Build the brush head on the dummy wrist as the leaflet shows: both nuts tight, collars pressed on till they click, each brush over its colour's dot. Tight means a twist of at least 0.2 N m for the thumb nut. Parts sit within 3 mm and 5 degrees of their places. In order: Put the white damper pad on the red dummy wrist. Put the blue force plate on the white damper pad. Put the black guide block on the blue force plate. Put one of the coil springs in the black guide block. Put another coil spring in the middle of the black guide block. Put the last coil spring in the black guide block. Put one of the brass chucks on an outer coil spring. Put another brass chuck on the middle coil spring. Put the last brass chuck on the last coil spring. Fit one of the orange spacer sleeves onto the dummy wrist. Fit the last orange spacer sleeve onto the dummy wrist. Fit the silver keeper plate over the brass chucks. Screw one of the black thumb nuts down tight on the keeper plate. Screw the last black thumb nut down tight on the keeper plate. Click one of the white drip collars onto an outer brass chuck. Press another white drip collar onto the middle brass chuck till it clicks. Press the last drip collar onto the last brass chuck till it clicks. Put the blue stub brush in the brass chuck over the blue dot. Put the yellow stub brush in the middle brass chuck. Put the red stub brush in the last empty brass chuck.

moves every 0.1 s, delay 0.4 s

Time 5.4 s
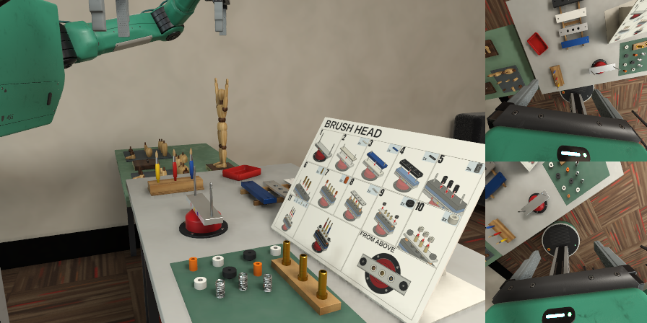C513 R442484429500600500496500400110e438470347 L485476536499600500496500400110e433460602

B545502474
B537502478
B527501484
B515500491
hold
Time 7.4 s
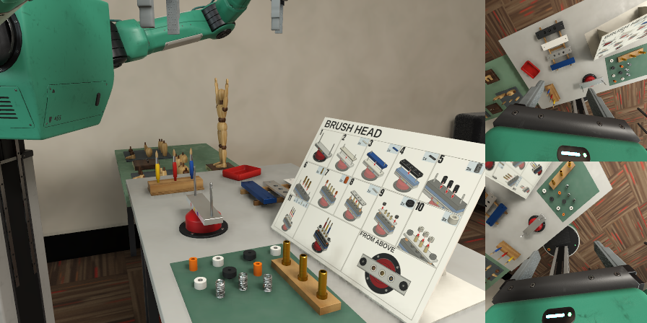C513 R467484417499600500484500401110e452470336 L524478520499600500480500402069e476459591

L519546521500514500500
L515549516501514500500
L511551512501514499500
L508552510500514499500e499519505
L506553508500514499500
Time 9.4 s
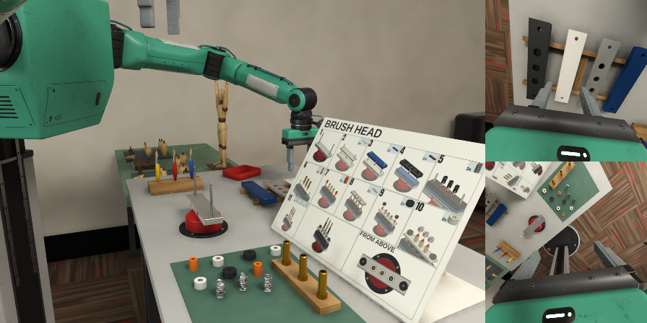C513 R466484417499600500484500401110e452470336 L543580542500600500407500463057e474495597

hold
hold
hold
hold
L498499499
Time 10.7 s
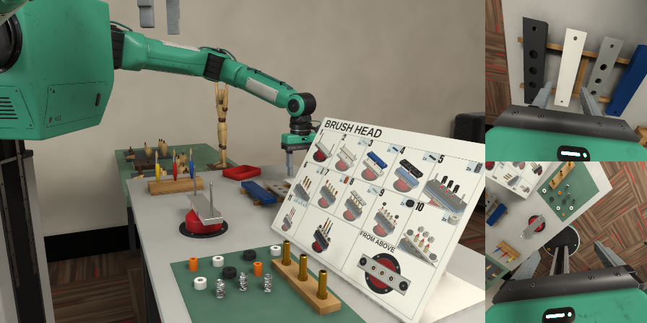C513 R466484417499600500484500401110e452470336 L543583542500600500407500464057e474496597

L499515500
L499512500
L499508499
L499504499
hold
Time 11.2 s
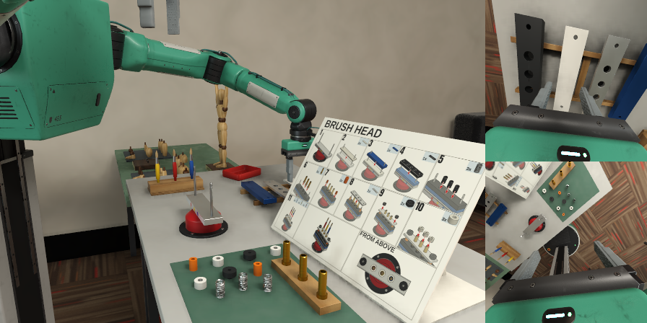C513 R466484417499600500484500401110e452470336 L543589542499600500406499466057e475499595

hold
L499499500500500500460
L499499500500500500460
L499499499500500500460
L499499499500500500490
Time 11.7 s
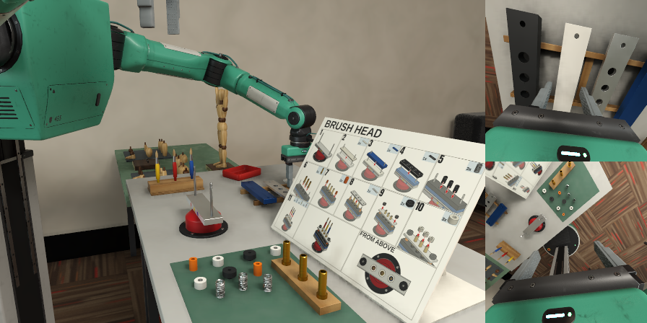C513 R466484417499600500484500401110e452470336 L543592542499600500406499466057e475500595

L499499499500500500490
L499499500500500500490
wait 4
L495487499
L488475498
L475467494
L461467492e486482518
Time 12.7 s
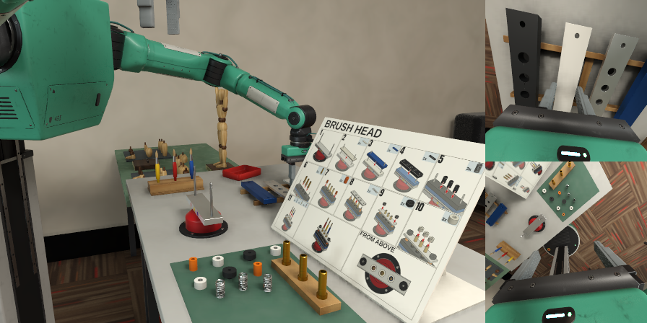C513 R466484417499600500484500401110e452470336 L543592542499600500406499466039e475500595

L453469490
L451472488
L453474483
L456473476500500500500
L464472467
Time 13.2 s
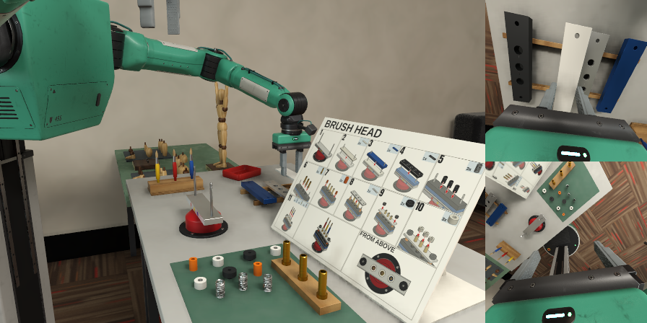C513 R466484417499600500484500401110e452470336 L533580540500600500406500466039e470495601

L471472460
L481473454e526492476
L488474450
L492478447500499500500
L494484450
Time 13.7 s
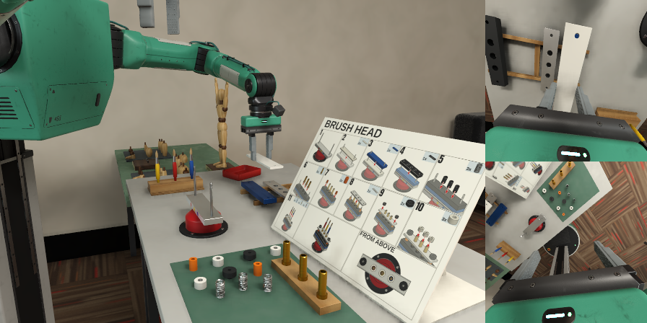C513 R466484417499600500484500401110e452470336 L509564526500600500406500466039e466490605

L496494462
L497503477
L498506489
hold
L499500499
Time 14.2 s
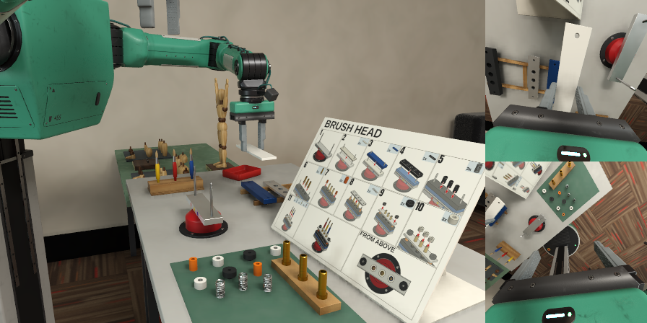C513 R467484417499600500484500401110e452470336 L505553501500600501406500465039e482487588

hold
hold
hold
hold
hold
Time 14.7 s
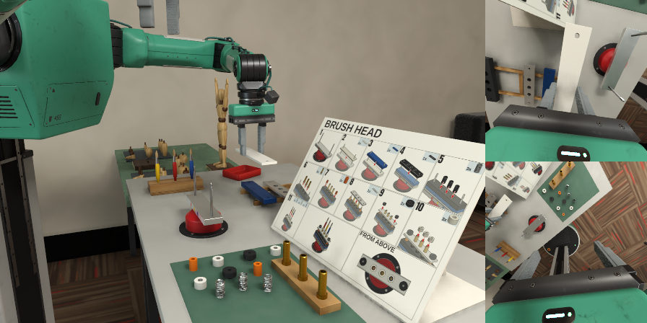C513 R466484417499600500484500401110e452470336 L504555496500600500406500465039e484489586

hold
L499499501
L499500501
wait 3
L492491496499500502500e502495497
L484485490499500504500e504492496
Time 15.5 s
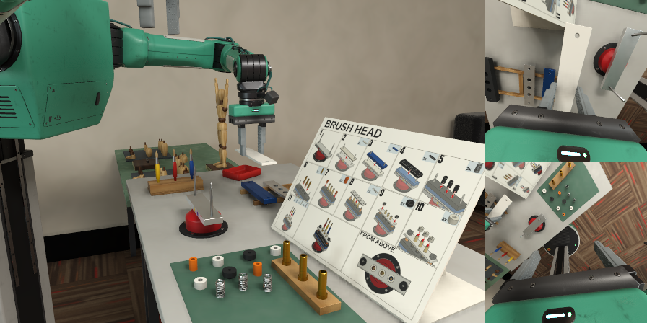C513 R466484417499600500484500401110e452470336 L504556497500600500406500465039e483489586

L472487482498501505500
L462492474498501507500
L457497470497500508500
L456501470497500508500
L458507472497500508500
L461511475497500508500
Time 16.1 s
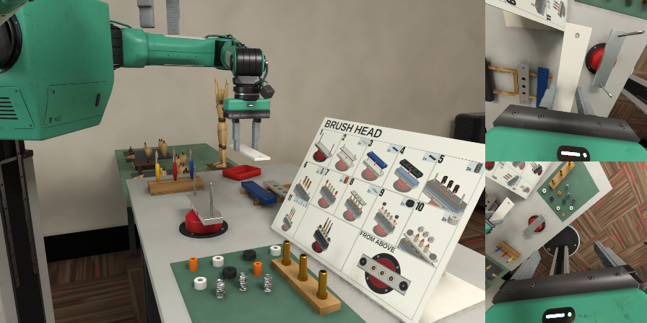C513 R466484417499600500484500401110e452470336 L496551491494600498406494466039e486487582

L473514483498500506500e506512485
L486514492499501503500
L495510497499500501500
hold
L499500500
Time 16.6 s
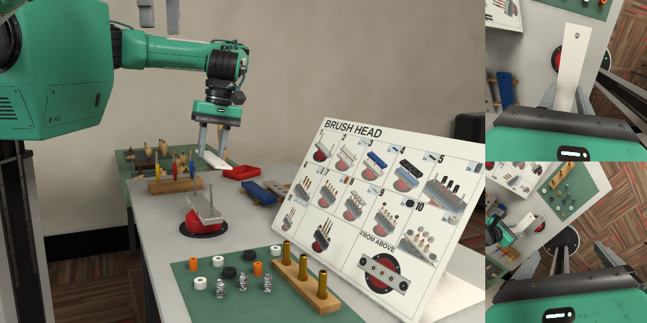C513 R466484417499600500484500401110e452470336 L475554476480598493408479466039e491494571

hold
hold
hold
hold
L499503501
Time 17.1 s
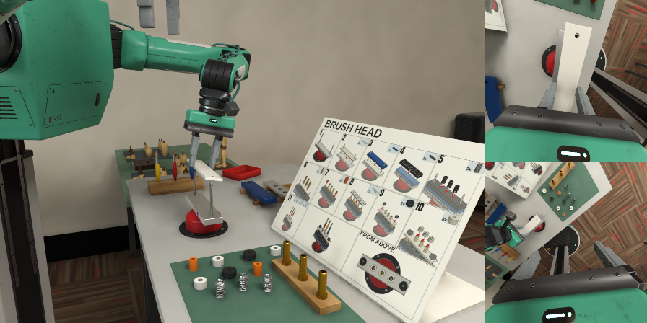C513 R466484417499600500484500401110e452470336 L473558475478597492409477466039e492495570

L499506501
L499506501
L499504500
L498502500
L497501500
L496502499
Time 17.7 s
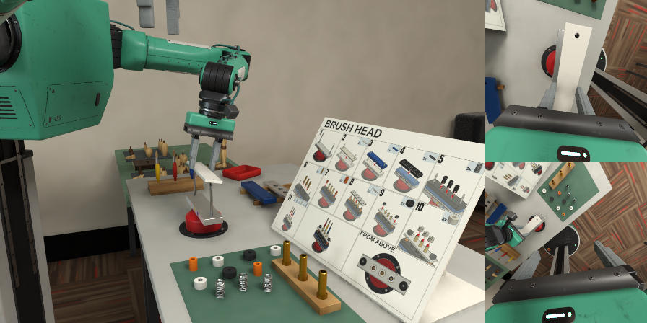C513 R466484417499600500484500401110e452470336 L473560475478597493409477466039e491496571

hold
L497503499501500497500
L498501500502500493500
L499500500503500490500
L499500500503500490500
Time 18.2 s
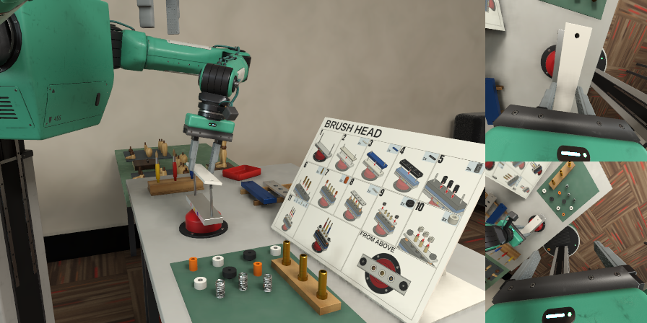C513 R466484417499600500484500401110e452470336 L472561474478597492409477466039e491497570

L500500500502500494500
hold
hold
L499499501
L499499501500500499500
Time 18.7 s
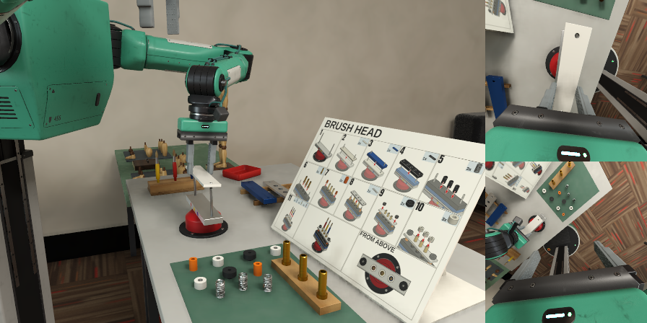C513 R466484417499600500484500401110e452470336 L472562474492600497406491466039e493496566

L499501501502500496500
L499504500502500494500
L499511500502500495500
L499519501
L499523501
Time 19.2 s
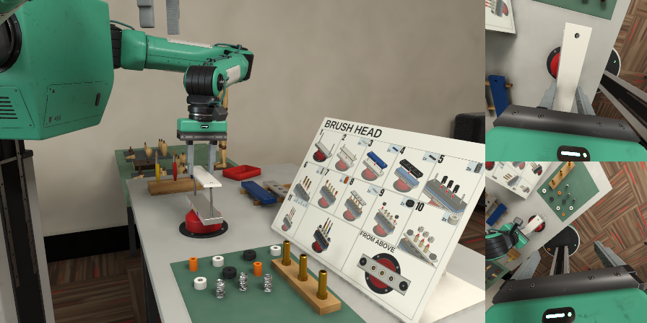C513 R466484417499600500484500401110e452470336 L472562474495600498406494466039e494495565

L499524501e498513498
L499524500e499511498
L499523500
L500518501
L500511501
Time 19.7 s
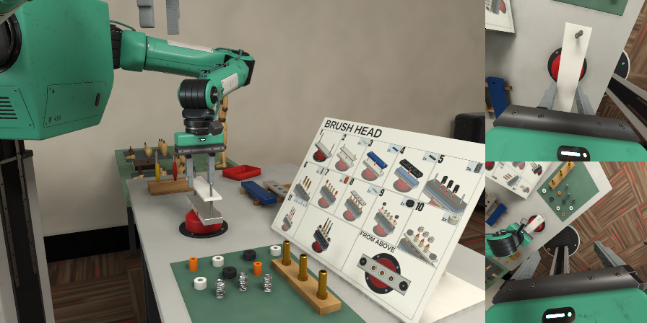C513 R466484417499600500484500401110e452470336 L472571474499600500406499466039e494499563

hold
hold
hold
L499503500500500500517
hold
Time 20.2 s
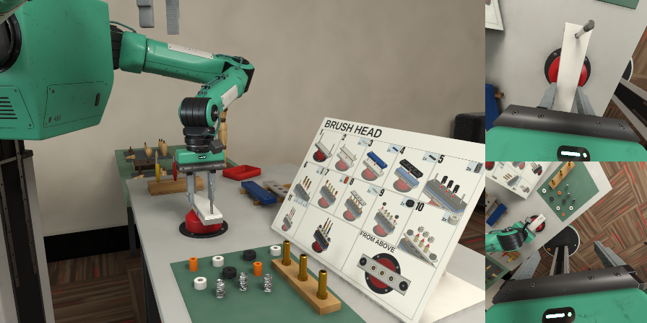C513 R466484417499600500484500401110e452470336 L472580474499600500406499466039e493504562

hold
hold
L499498501
hold
hold
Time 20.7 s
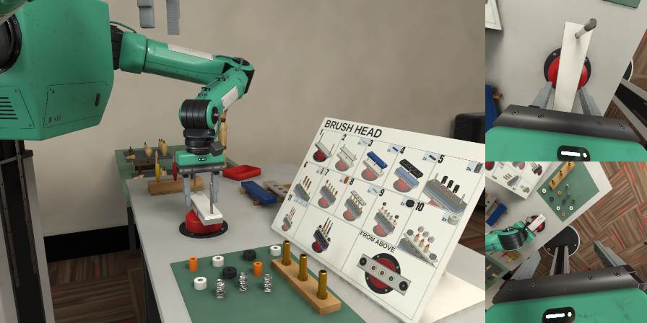C513 R467484417499600500484500401110e452470336 L472581474498600500406498466056e493505562

hold
L503488502
L510479504
L525480511
L540487518
L548493521e492486525
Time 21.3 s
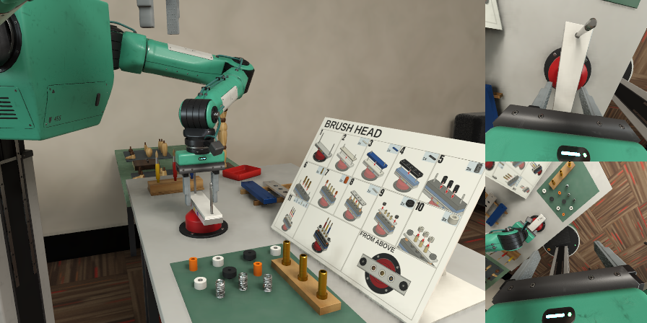C513 R466484417499600500484500401110e452470336 L472580475498600500406499466056e493504563

L549498523e492489521
L546501529e490491523
L539502536
L531501544
L521501550
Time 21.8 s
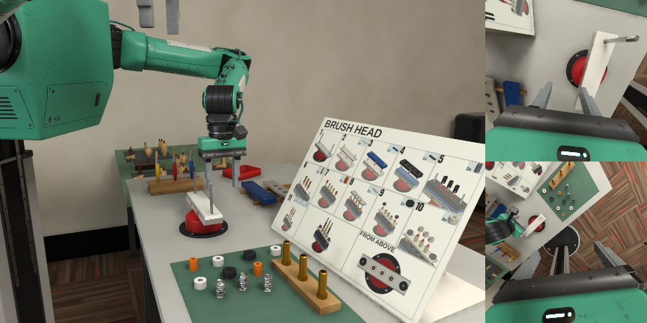C513 R466484417499600500484500401110e452470336 L491573482498600500406498466056e490496574

L510502554500500499500
L503503554e471494538
L499506553e471493534
L499510549
L498515534
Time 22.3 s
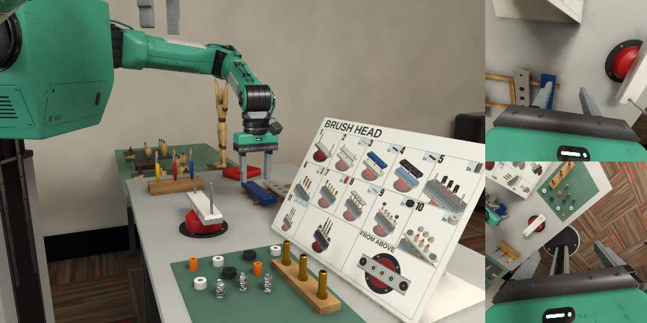C513 R466484417499600500484500401110e452470336 L508575505498600500406498466056e478494592

L498516518
L499510506
L500504502
L499501500
hold
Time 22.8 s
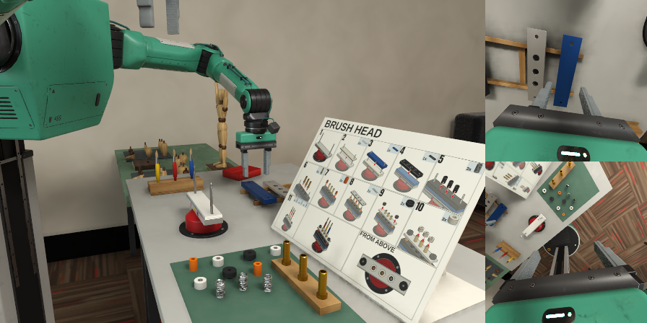C513 R466484417499600500484500401110e452470336 L508579527499600499406499466056e466492605

hold
hold
hold
hold
hold
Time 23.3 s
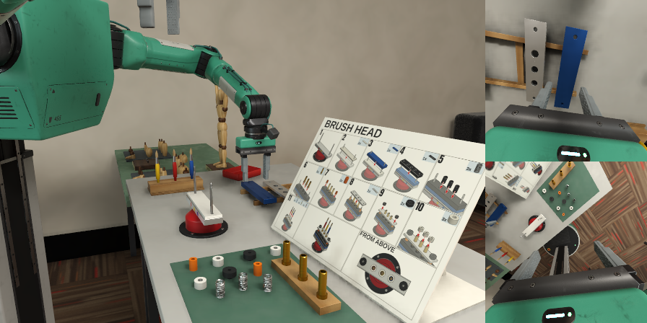C513 R466484417499600500484500401110e452470336 L507583529499600500406499466056e466493605

L499499499
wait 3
L499506499
L499513499
L499516499
L499515500
L499513500
L499509500
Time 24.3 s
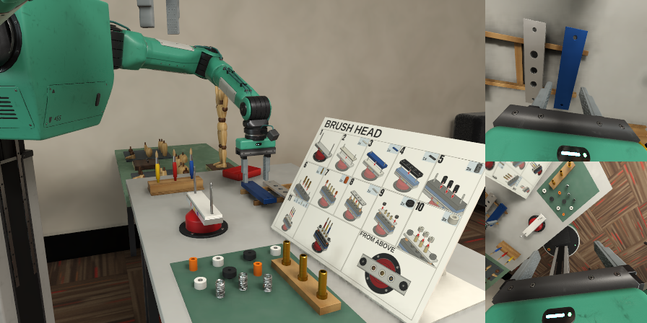C513 R466484417499600500484500401110e452470336 L507585529499600500406499466056e466495604

L499504499
hold
hold
L499499500500500500460
L499499500500500500460
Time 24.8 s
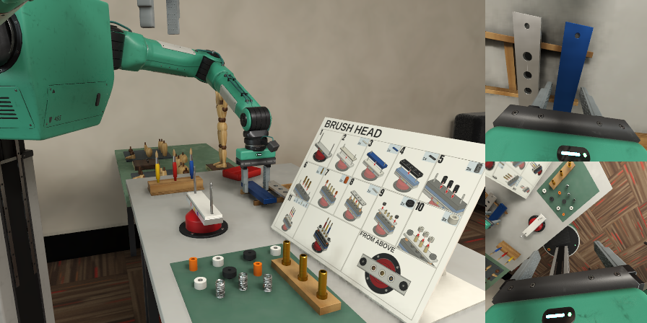C513 R466484417499600500484500401110e452470336 L507592529499600500406499466056e467497603

L499499500500500500460
L499499500500500500490
L499499500500500500490
L499499500500500500490
hold
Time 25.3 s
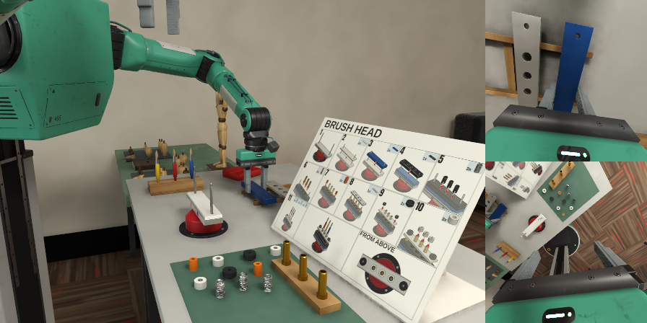C513 R466484417499600500484500401110e452470336 L507592529499600500406499466040e467497603

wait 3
L497489497
L494478491500500501500
L487469480499500503500
L479467470499500504500e511491491
L476467464499500504500e516491485
L474470461498500504500e517494483
L473472460498500504500e519495479
L473473460498500505500e520496477
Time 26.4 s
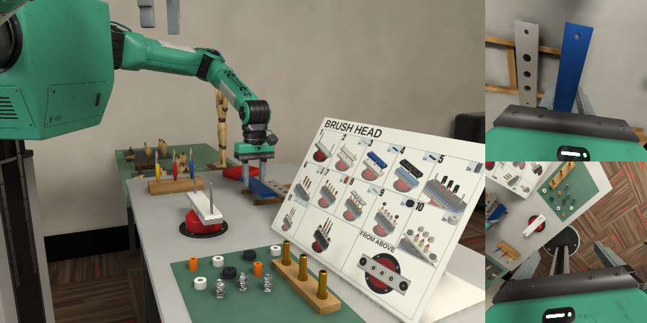C513 R466484417499600500484500401110e452470336 L504583523496600499406496466040e469494602

L473473459498501505500e521496475
L473475459498500505500e521497473
L473475459498500504500e521497470
L472477459498500504500e521496467
L472480459498500504500e520498466
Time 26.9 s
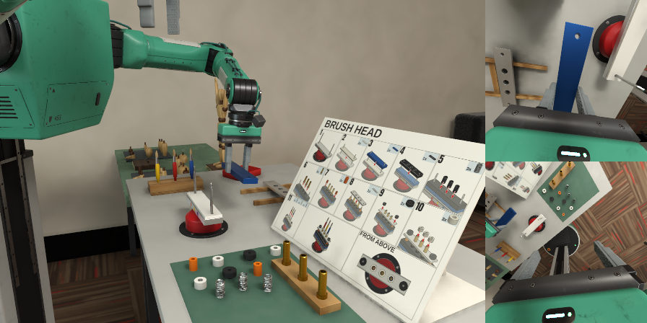C513 R466484417499600500484500401110e452470336 L491568503488599496407487466040e479491591

L474485461498500504500e518501466
L481496472498500503500e512505475
L489506485499500502500e506508487
L495506495e502506494
L497502499e501502498
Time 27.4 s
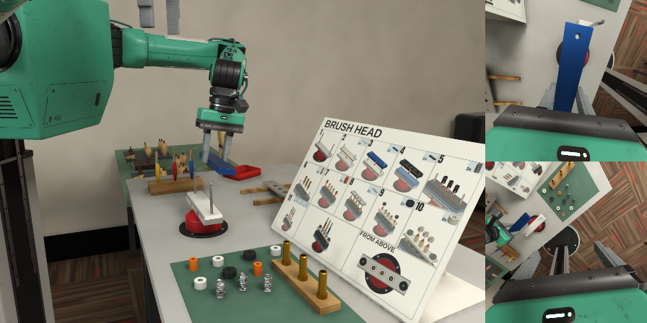C513 R466484417499600500484500401110e452469335 L477556481481598494408480466040e490490574

L499500500499500500500
hold
hold
hold
hold
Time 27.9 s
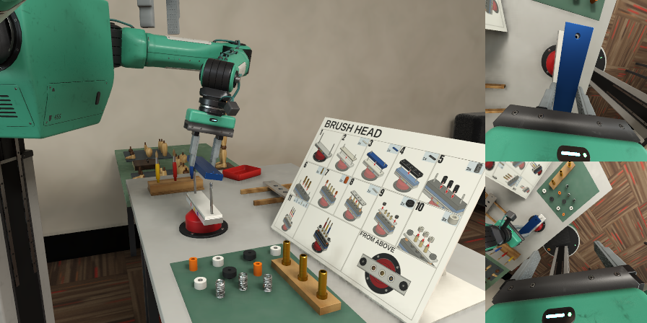C513 R466484417499600500484500401110e452470336 L473558474478597493409477467040e492492570

hold
hold
L498499501
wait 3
L499501501
L499504501
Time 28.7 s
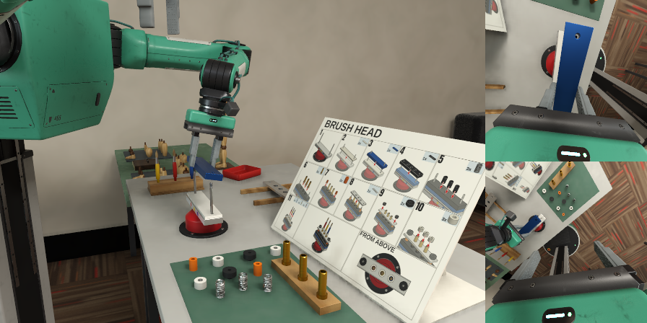C513 R466484417499600500484500401110e452470336 L473558474478597492409477467040e492492570

L499504500
L499503500500500500500
L498502500
L497500499
L496500499
L496500500
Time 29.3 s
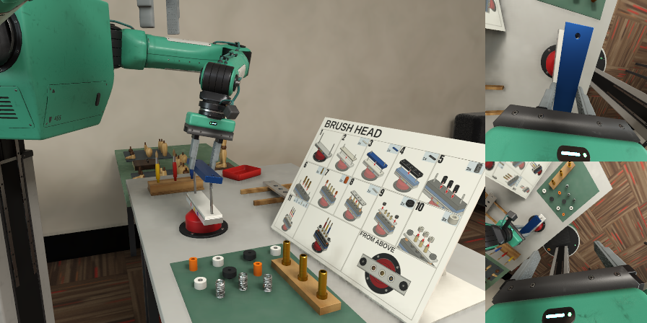C513 R466484417499600500484500401110e452470336 L473560475478597492409477467040e492493570

L497500501501500497500
L498500501503501493500
L498501501504501490500
L499501501503500490500
L499500501502501494500
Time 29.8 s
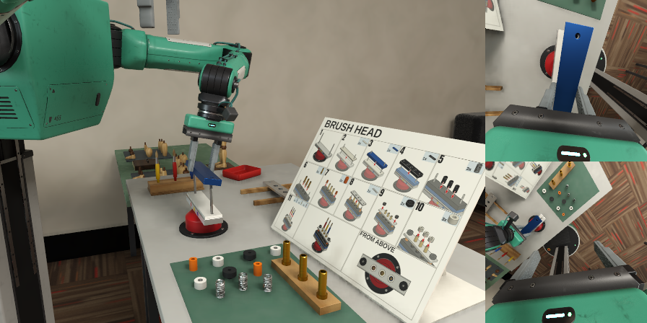C513 R466484417499600500484500401110e452470336 L472561474479597492409477466040e492494570

hold
hold
L499500501501500497500
L499502501502500494500e503496490
L498509501502500495500
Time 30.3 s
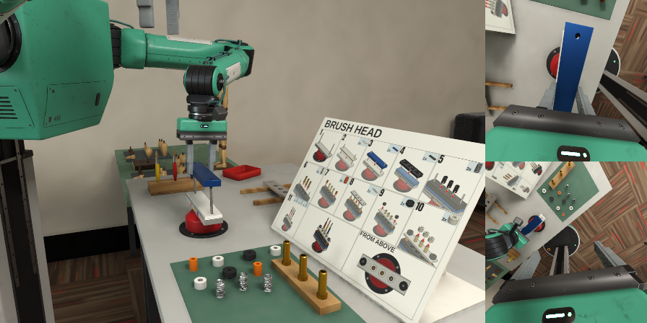C513 R466484417499600500484500401110e452470336 L472562474493600497406492466040e494492565

L499516501501500497500
L499521501
L499523501
L499522501
L499520501
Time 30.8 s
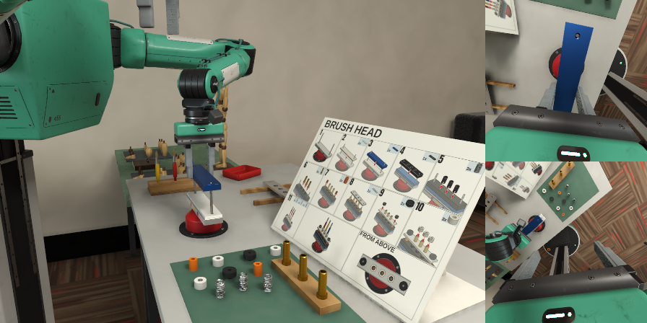C513 R466484416499600500484500401110e452470336 L472565474498600500406498466040e495491563

L499515501
L499510501
L499505501
hold
hold
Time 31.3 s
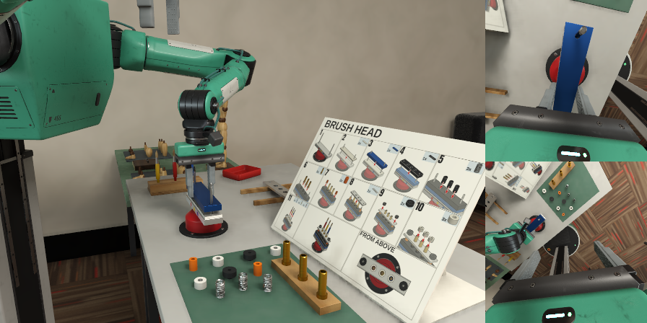C513 R466484417499600500484500401110e452470336 L472577474499600500406499466040e494500562

L499501501501500500516
hold
hold
L499499501
hold
hold
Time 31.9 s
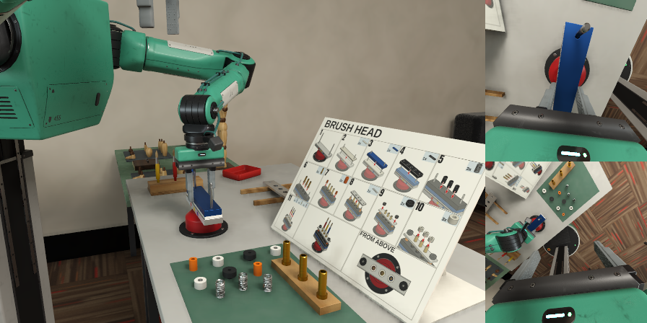C513 R466484417499600500484500401110e452470336 L472579474499600500406499466054e494501561

hold
L500488501e501491500
L504476503e501483505
L515471512e497478518
L527474522e492477530
L536481530
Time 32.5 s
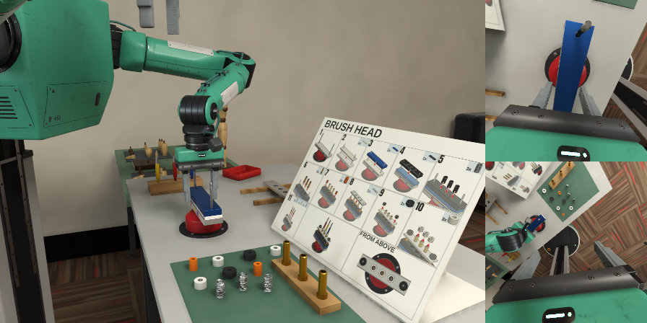C513 R466484417499600500484500401110e452470336 L472577475499600500406499466056e495499561

L540490532
L542496533
L542500533
L542503533
L541504532e488497519
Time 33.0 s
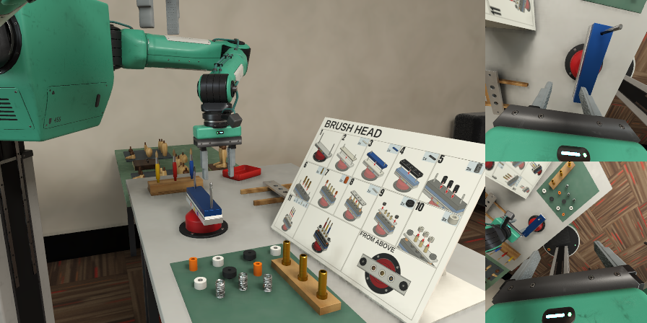C513 R466484417499600500484500401110e452470336 L487566486499600500406499466056e489489576

L542505532e490497515
L541505532e492500511
L541505532e494501508
L541504532e496501505
L541504532e497500504
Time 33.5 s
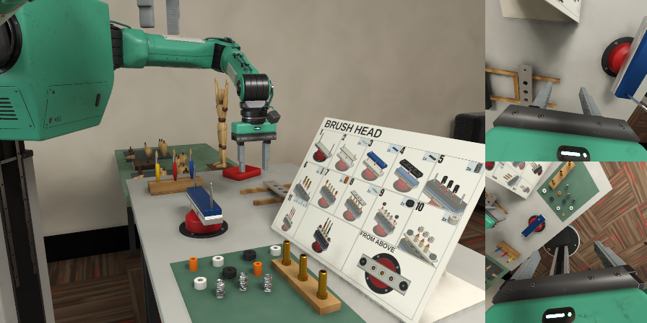C513 R466484417499600500484500401110e452470336 L508568502499600500406499466056e483488587

L541505533
L541505532
L541504531
L541506531
L541507531
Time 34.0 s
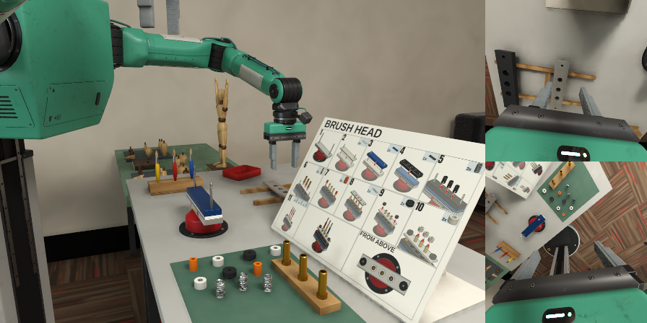C513 R466484417499600500484500401110e452470336 L532571522499600500406499466056e479488592

L539510529
L535514527e511509483
L524515518
L513514510
L504509503
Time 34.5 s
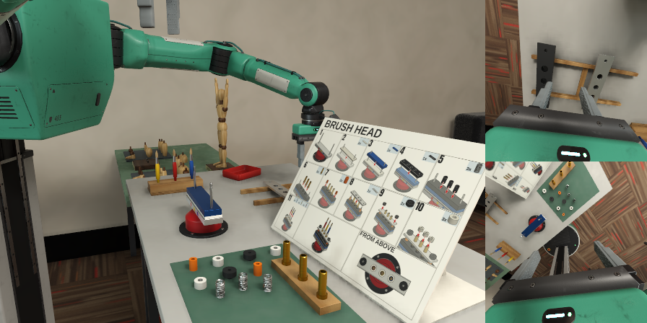C513 R466484417499600500484500401110e452470336 L552575537499600500406499466056e480491590

L501503500
hold
L499499500
hold
hold
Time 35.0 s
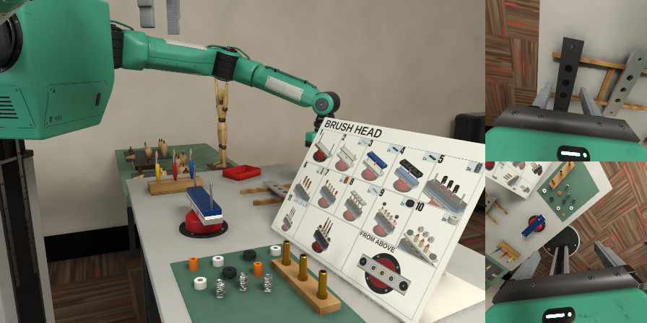C513 R466484417499600500484500401110e452470336 L562582545499600500406499466056e484495584

hold
hold
hold
L499498499
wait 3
L498506499
L498514499500499500500
L499518500
L500515500
L499512500
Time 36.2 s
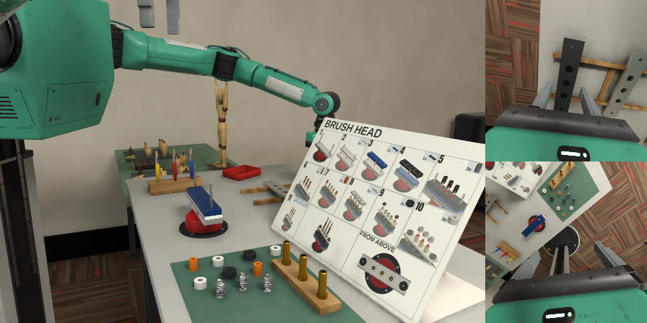C513 R466484417499600500484500401110e452470336 L562583545499600500406500466056e484496584

L498509499
L499504499
hold
hold
L498499500500500500460
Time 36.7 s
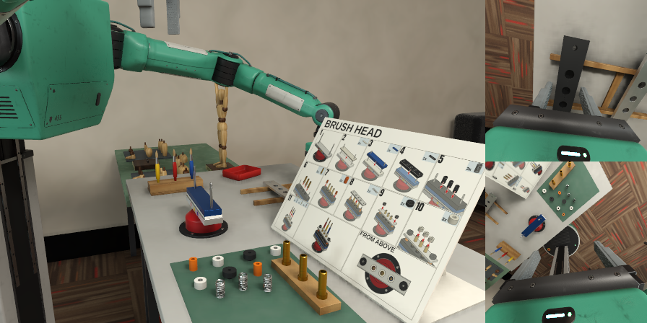C513 R466484417499600500484500401110e452470336 L562591545499600500406499465056e484500582

L498499500500500500460
L499498500500500500460
L499498500500500500490
L499498499500500500490
L499499499500500499490
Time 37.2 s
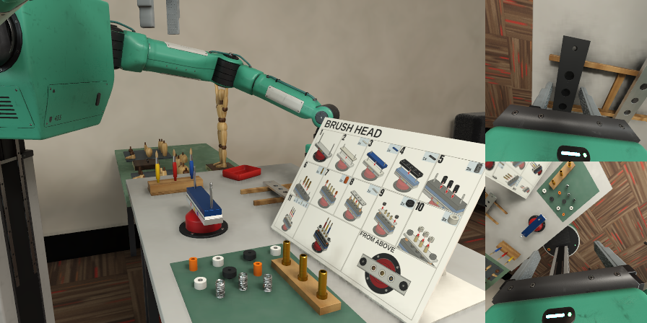C513 R466484417499600500484500401110e452470336 L562592545499600500406499465040e484500582

hold
L498498500500500500500
hold
L499499500
hold
hold
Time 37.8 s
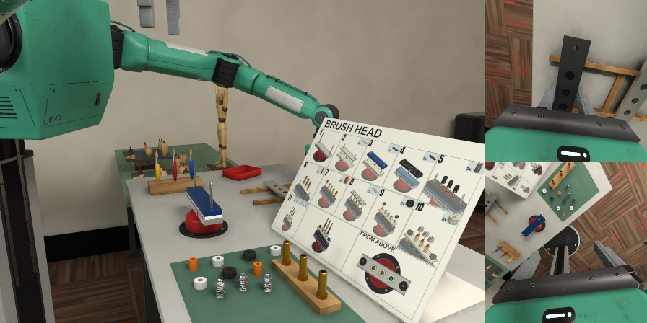C513 R466484417499600500484500401110e452470336 L562592545500600500406500465040e484500582

L494488498e501492502
L487477496500500501500
L473472492499500502500
L459474487499500503500
L450477484499500503500
L449480483499500503500e484488521
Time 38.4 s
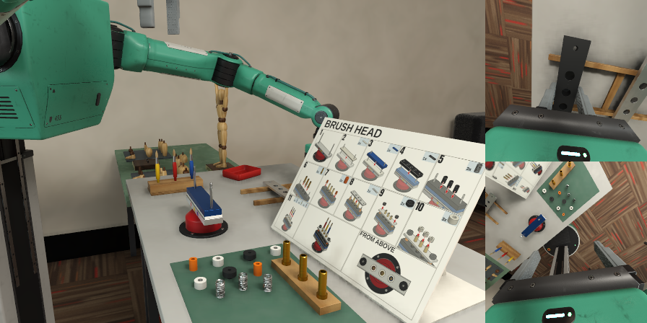C513 R467484417499600500484500401110e452470336 L561590544499600500406499465040e484499583

L448483483499500503500e486488518
L448484482499500504500
L448484480499500504500
L451483477499501503500
L452484473499501503500
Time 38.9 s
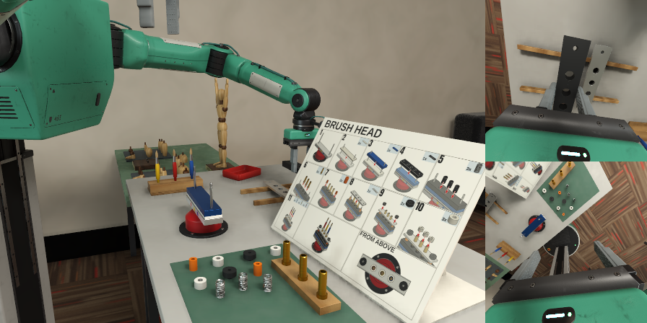C513 R466484417499600500484500401110e452470335 L538577536495600498406495465040e474490597

L453484470499500504500
L456484466499500504500e508495492
L459484462499500503500e512496488
L462483459499500503500e516496484
L464484457498500503500e520498476
